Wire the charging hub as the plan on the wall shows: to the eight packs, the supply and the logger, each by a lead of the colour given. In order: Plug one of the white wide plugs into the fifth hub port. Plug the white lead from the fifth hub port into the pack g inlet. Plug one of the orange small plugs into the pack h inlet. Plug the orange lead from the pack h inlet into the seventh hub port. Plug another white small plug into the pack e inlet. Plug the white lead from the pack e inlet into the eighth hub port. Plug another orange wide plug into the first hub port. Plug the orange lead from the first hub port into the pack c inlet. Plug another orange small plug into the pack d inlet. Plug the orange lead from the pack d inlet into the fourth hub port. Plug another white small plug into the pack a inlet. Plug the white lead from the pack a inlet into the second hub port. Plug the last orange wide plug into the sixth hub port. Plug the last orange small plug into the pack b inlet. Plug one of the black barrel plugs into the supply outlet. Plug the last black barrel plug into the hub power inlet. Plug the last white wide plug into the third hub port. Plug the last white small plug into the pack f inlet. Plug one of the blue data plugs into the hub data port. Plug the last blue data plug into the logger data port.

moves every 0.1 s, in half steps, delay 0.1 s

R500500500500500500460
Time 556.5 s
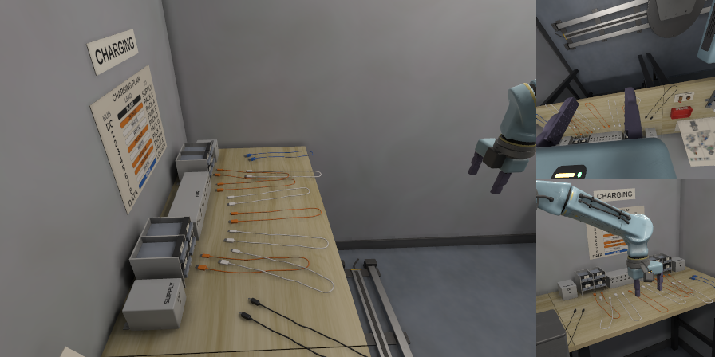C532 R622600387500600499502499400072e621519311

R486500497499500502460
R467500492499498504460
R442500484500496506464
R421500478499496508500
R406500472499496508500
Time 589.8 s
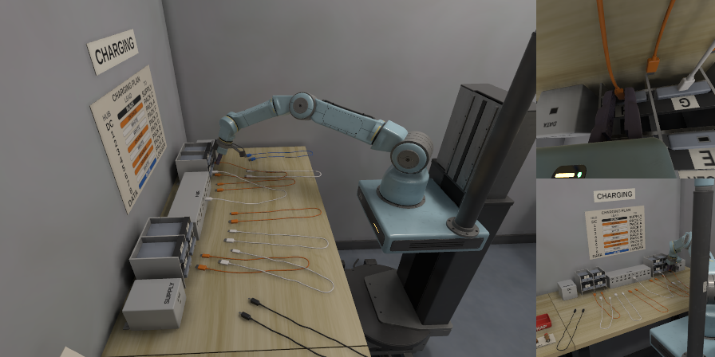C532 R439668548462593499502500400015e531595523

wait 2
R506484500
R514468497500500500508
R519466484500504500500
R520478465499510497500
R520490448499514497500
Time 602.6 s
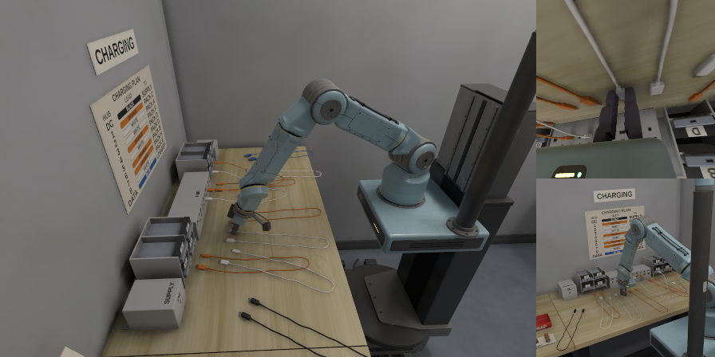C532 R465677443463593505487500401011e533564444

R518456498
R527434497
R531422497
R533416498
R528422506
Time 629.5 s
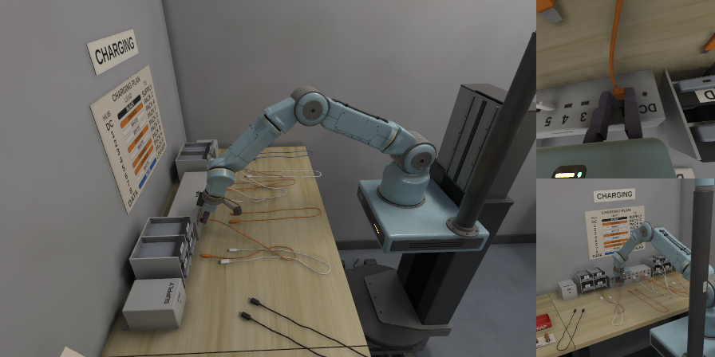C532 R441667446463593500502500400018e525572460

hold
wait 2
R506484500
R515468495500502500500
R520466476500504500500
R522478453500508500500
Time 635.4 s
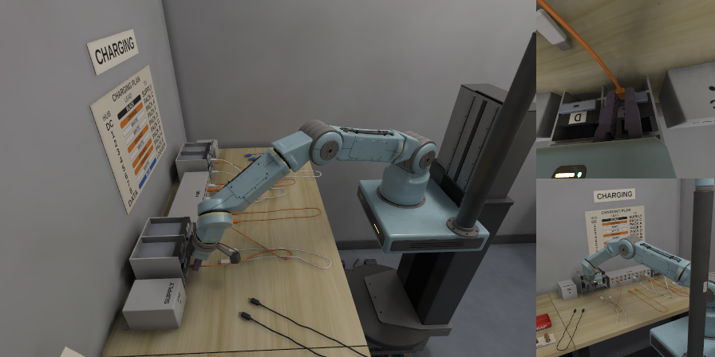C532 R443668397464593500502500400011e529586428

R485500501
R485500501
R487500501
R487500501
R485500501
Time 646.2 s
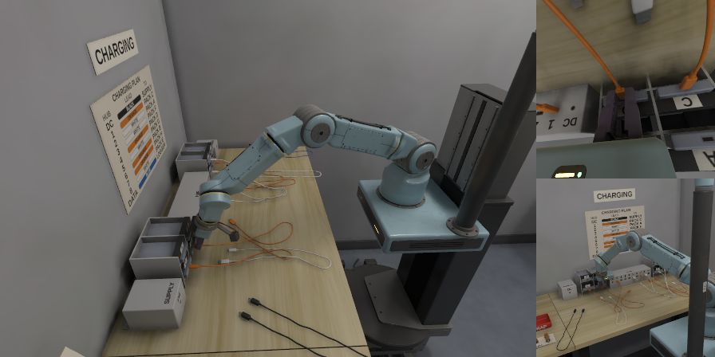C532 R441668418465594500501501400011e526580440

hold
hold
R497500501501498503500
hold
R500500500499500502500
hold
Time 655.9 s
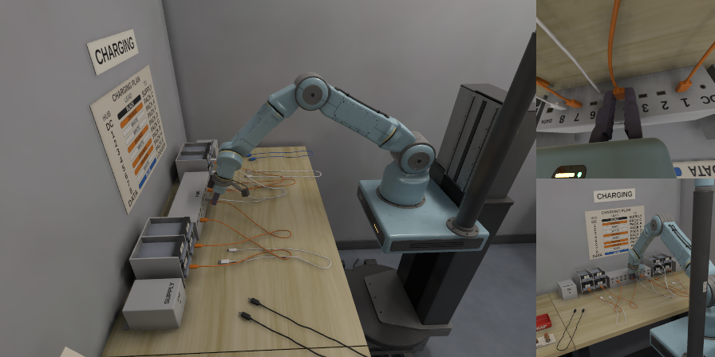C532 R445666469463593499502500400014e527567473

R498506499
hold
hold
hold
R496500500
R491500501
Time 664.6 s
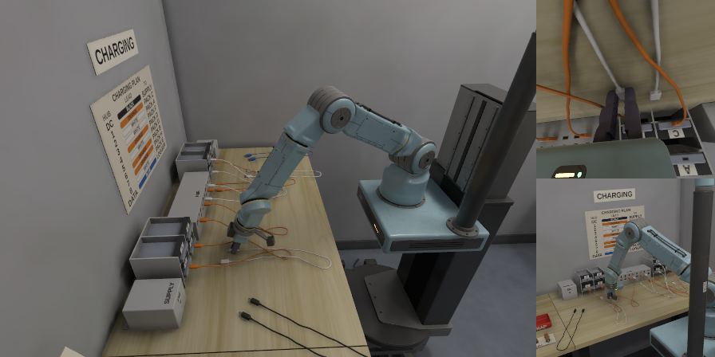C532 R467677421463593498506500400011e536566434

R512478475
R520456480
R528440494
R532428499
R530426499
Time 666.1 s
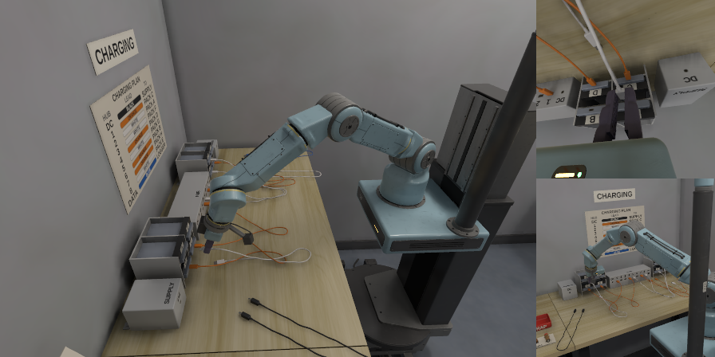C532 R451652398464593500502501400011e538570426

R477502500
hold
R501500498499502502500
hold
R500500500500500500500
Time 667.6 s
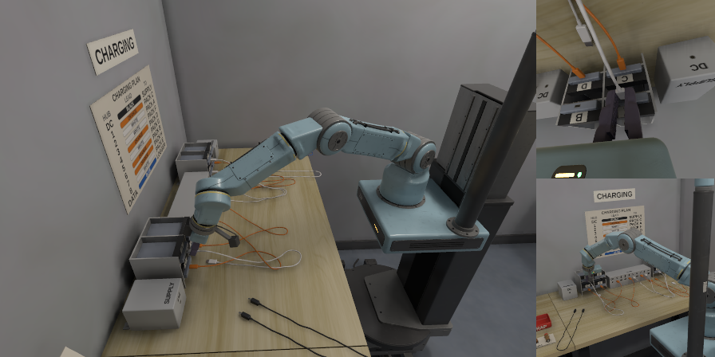C532 R443653398464593500502501400011e533578427

R489500500500498500500
R485500501
R485500501
R485500501
R485500501
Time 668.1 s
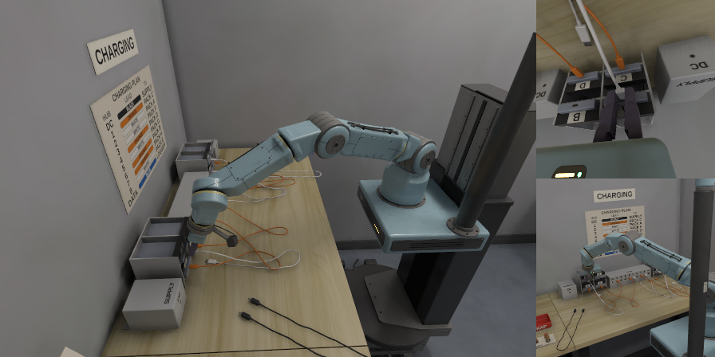C532 R442653397465594500502501400011e531581427

R487500501
hold
R485500501
R482500502
R498502499500500500500
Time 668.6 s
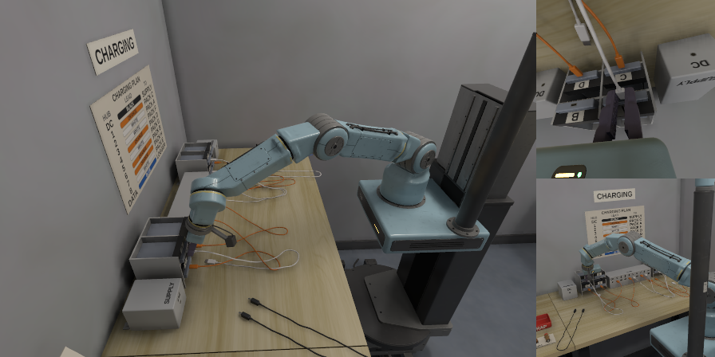C532 R441653397466594500502500400011e531582427

R497502501499500502500
hold
hold
hold
hold
R497500501501498503500
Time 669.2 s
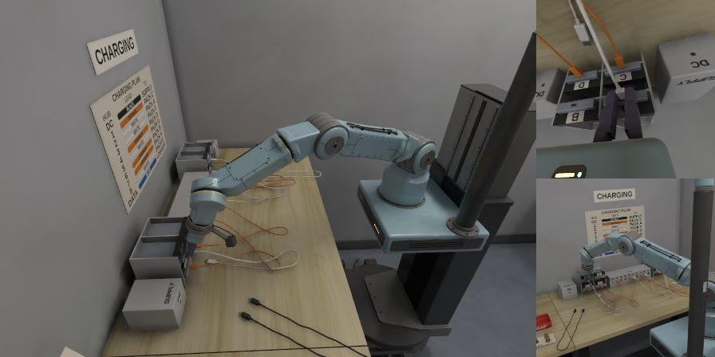C532 R441653397465594500502500400011e531581427

R499500502
R499500502499500502500
hold
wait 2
R501500503
hold
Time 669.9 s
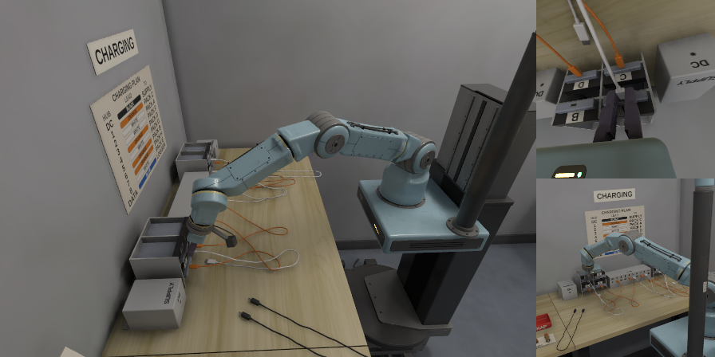C532 R442653397464593499502500400011e532580427

hold
R502500501500500500510
R503500499500500500504
hold
hold
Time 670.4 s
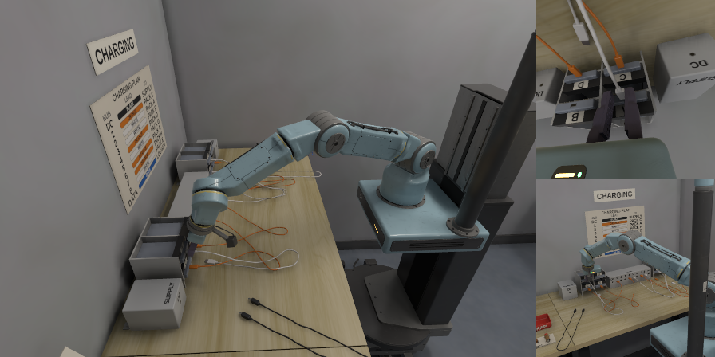C532 R442653397464593499503500400016e532580427

hold
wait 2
R506484500
R515470501502500501508
R529468507
R545478511
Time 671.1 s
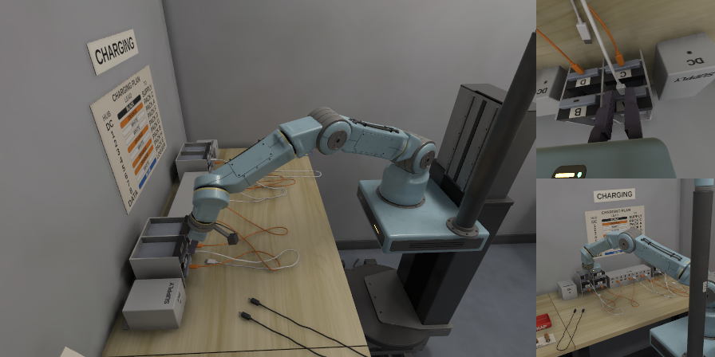C532 R444649398463593500502501400023e535574427

R563488520501498498500
R577496527
R584500532500498500500
R584502532500496500500
R568514528
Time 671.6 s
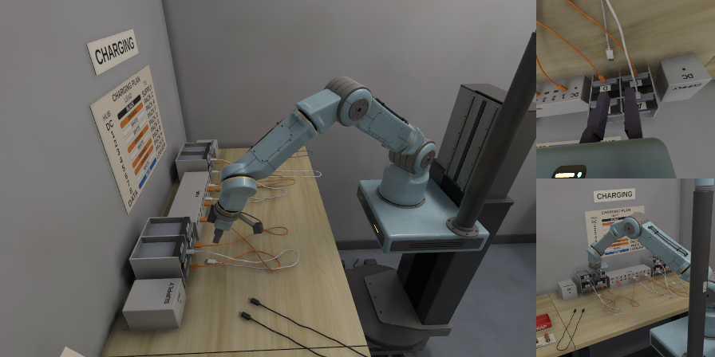C532 R464646404463593499504501400023e548554430

R549528523
R521534512
R500532504
R494522500
R498508499
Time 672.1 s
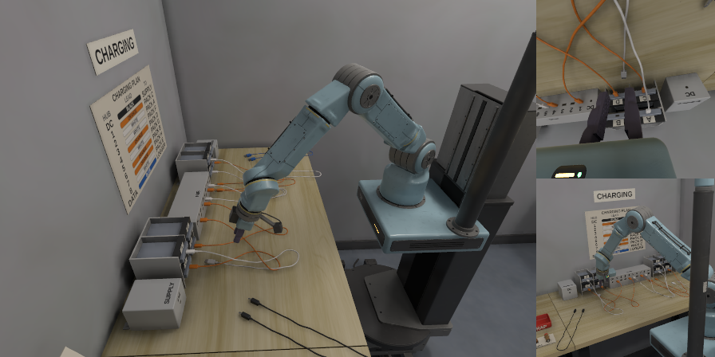C532 R472653408464593499505501400023e549553430

hold
hold
R506482500
R511466500
R495464496500510500500
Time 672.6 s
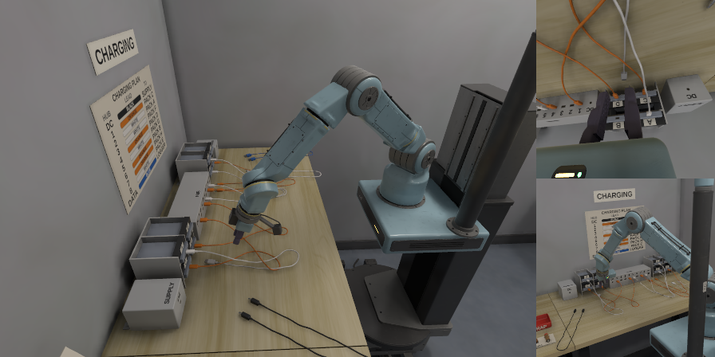C532 R472651408464593499505501400023e550551430

R473474492500520500500
R461488489500524500500
R460498493501524503500
R466508493501518503500
R478514496500510500500
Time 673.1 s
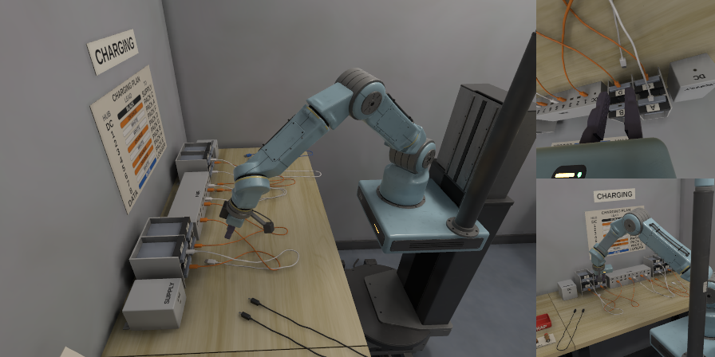C532 R465647406463593506486501401023e548557424

R489510500
R496504500500502500500
hold
hold
R493514502
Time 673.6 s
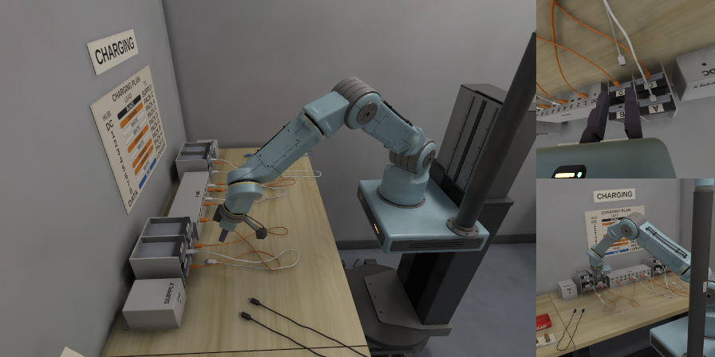C532 R462649406464593507483501402023e547559424

R487530501
R485538501
R486536503
R486536503
R486538503
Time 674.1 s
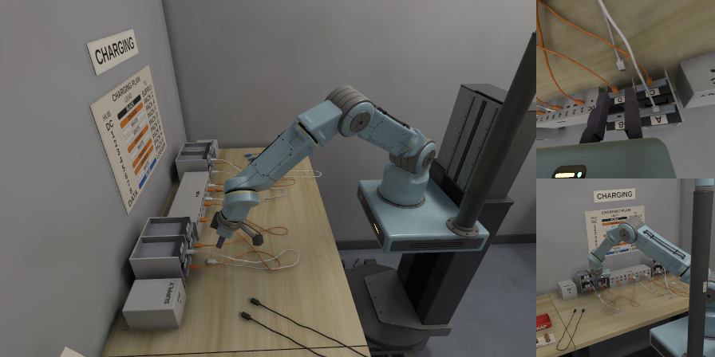C532 R459656407464593507483501401023e543564423

R487536501
R484538502
R484538502
R486538503
R486536503497500501500
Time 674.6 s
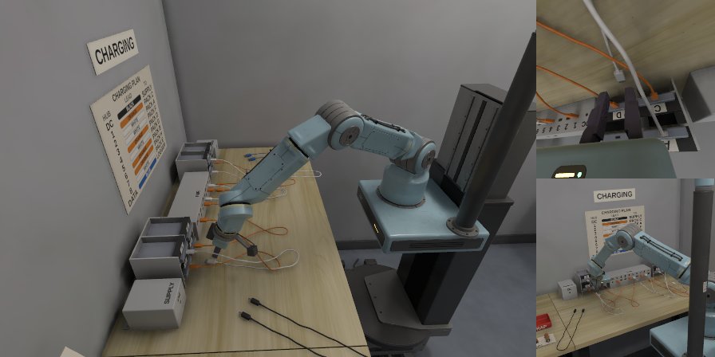C532 R455666407464593507483501401023e538573423

R486536503
R486536503
R489530502
R492518503
R499506504
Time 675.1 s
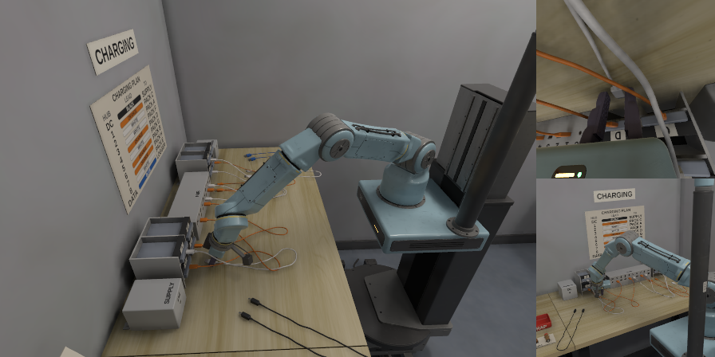C532 R452676408464593506483500401023e534581423

hold
hold
hold
R500500500500500500477
hold
hold
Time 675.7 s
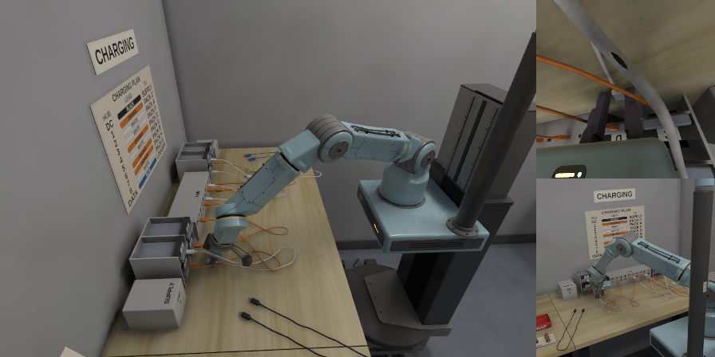C532 R451677409463593506483500401019e533581423

hold
hold
hold
hold
hold
R509480499
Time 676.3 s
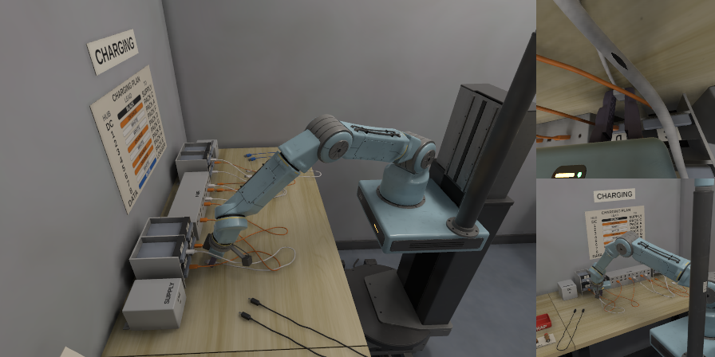C532 R451677409463593506483500401014e533581423

R518458498
R525436497
R527428495
R530422494
R531422497
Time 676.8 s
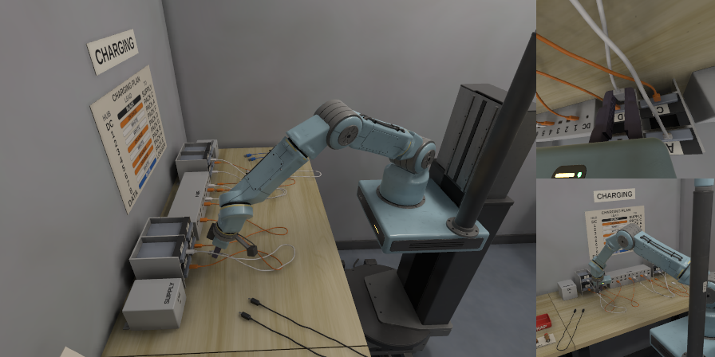C532 R456664408463593506483500401014e539570423

R525426514
R517440534503496499500
R501466565503492499500
R488490587500490500500
R482500604500488500500
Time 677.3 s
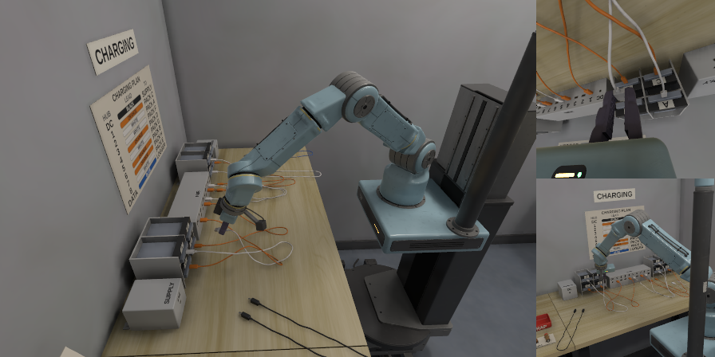C532 R462647415463593506486501401014e546556430

R482500604500488500500
R481502600500488500500
R478506597500488500500
R478514579500492500500
R480522559500494500500
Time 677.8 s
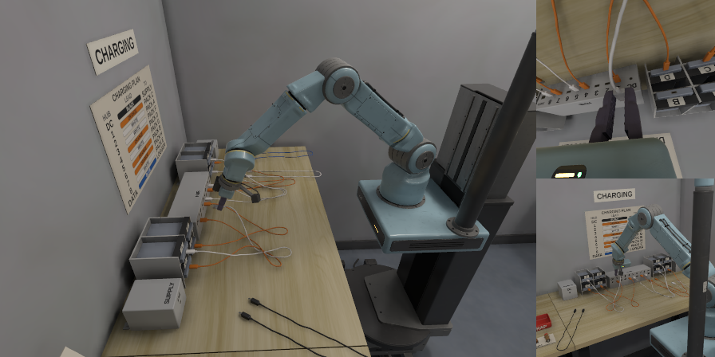C532 R457648442463593502497501400014e540552451

R481526538500496500500
R484526526500496500500
R484526515
R483528511
R485530507
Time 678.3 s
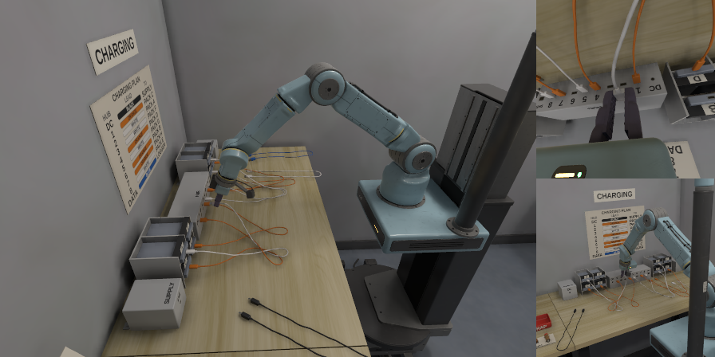C532 R452655453463593500502501400014e534557459

R485530505
R487530501
R485530501
R485530499
R487526499
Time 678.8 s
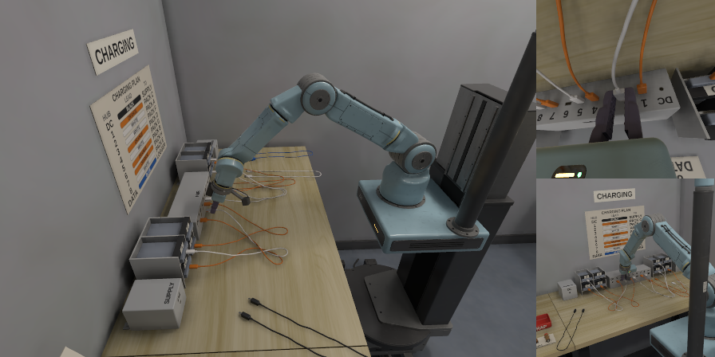C532 R447663454463593500501501400014e529565460

R492516499
hold
hold
hold
R496498500500498500500
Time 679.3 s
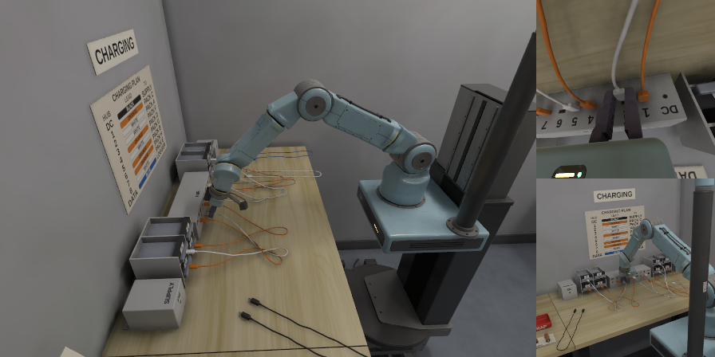C532 R445667454463593500501501400014e527568460

R491498501
R491500501
R491500501
R491500501
R491500501
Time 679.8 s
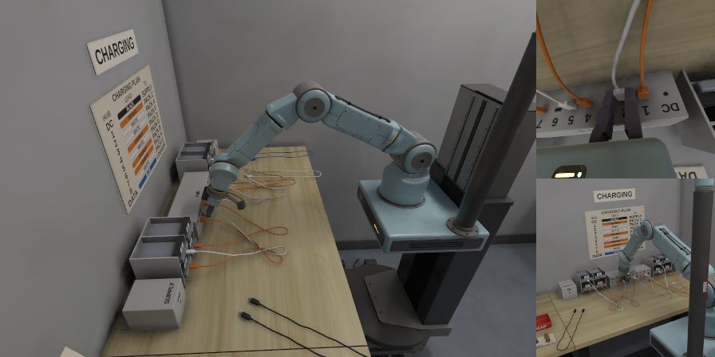C532 R443666454463593500502501400014e527569460

R489500500
R487500499
R485500499
R485500501
R485500501
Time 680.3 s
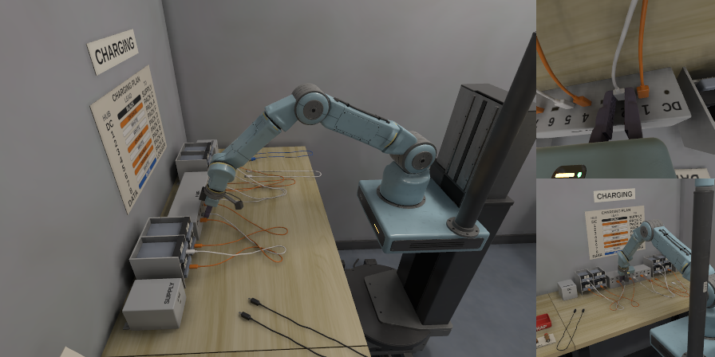C532 R442667454464593500502501400014e525572460

R485500501
R487500499
hold
R485500501
R483500500
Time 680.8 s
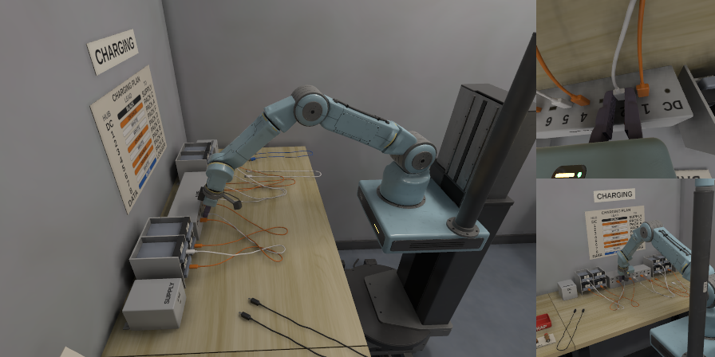C532 R441667454464593500502501400014e525572460

R498502499500500500500
R498502499499498502500
hold
hold
hold
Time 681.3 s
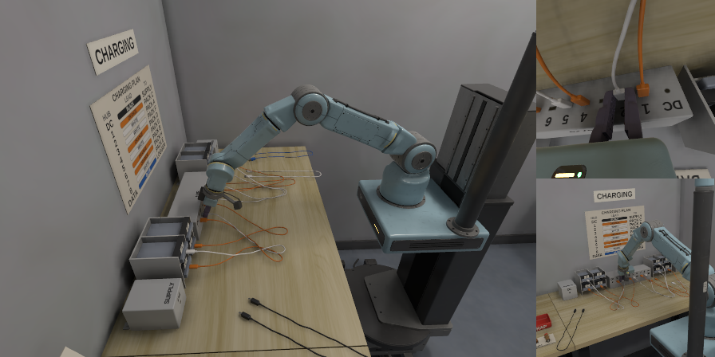C532 R441667454464593500502500400014e525572461

hold
R498500499499500502500
R500500500
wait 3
R502500501
hold
hold
R503500499500500500510
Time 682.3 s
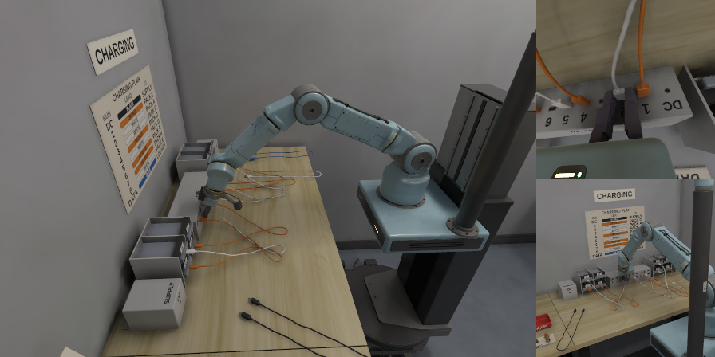C532 R441667454463593499502500400014e525572461

R501500496500500500504
hold
hold
hold
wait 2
R508482501
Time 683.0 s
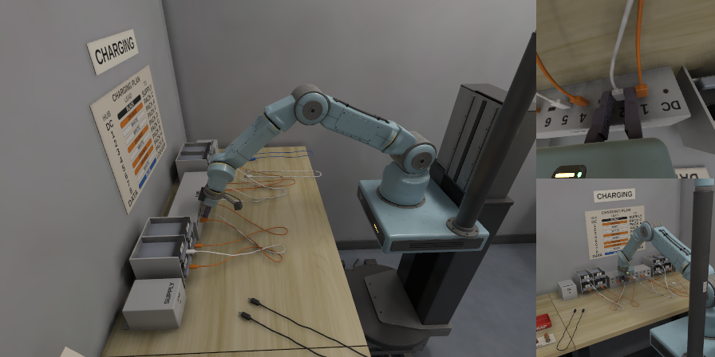C532 R441667453463593499502500400018e525571460

R516462504500500500504
R523452519
R525458542
R524474571
R522490594500502500500
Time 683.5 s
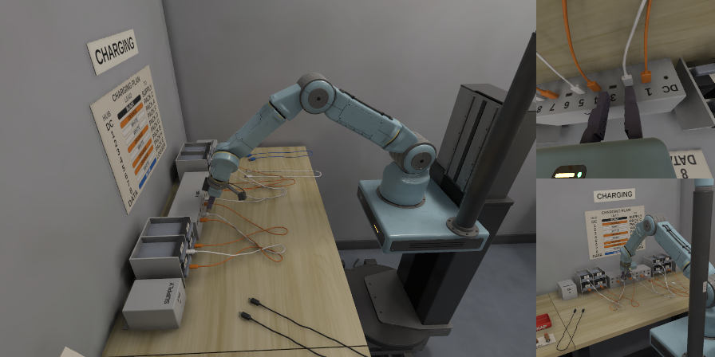C532 R446657460463593499502500400022e531561467

R519500606
R520500604500502500500
R522500605
R519502606501502498500
R516506598
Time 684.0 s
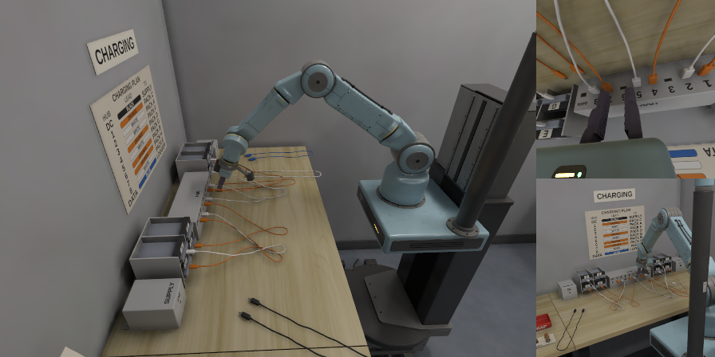C532 R452657488463593500500500400022e534558486

R512512586500502500500
R503524555
R493532525
R492522505
R496506500
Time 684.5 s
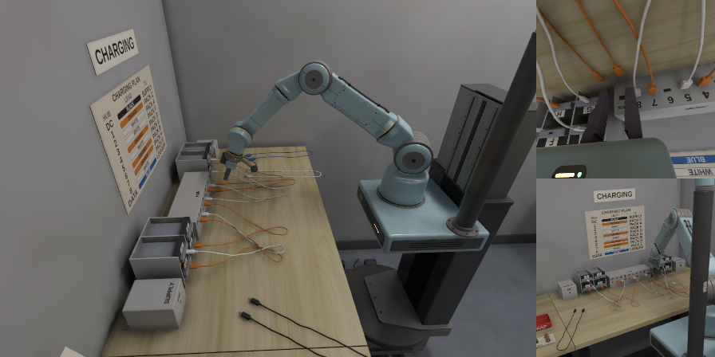C532 R453662503463593500499500400022e533563495

hold
hold
R501500503500492500500
R500502506500484500500
R496512509500486500500
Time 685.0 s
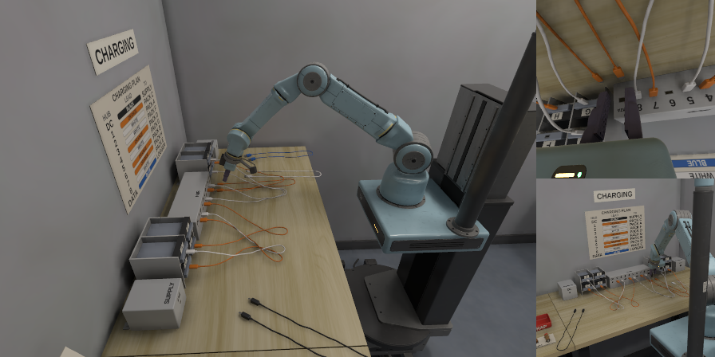C532 R453662503463593500502500400022e534563496

R492522505500490500500
R487532499500494500500
R485536499
R484538498
R485536499
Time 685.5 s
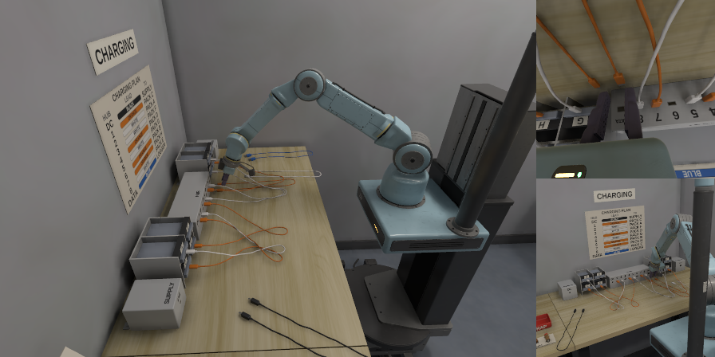C532 R450670504463593496510500401022e530571500

R487536499
R487530499
R491518501
R497506503
hold
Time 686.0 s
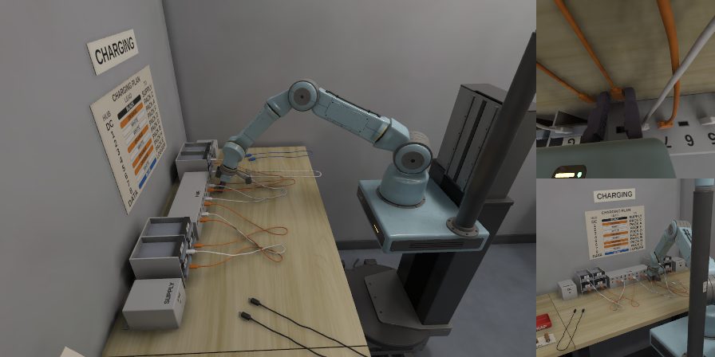C532 R447677504463593496510500401022e527577500

hold
hold
R499502502500500500478
hold
hold
hold
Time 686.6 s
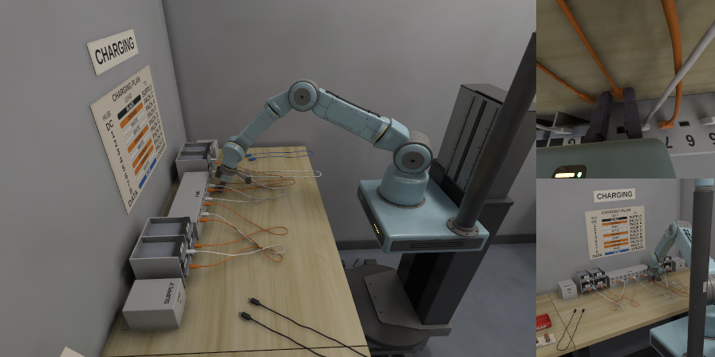C532 R447677505463593496510500401015e527577501

hold
hold
hold
hold
R508482501
R516460502
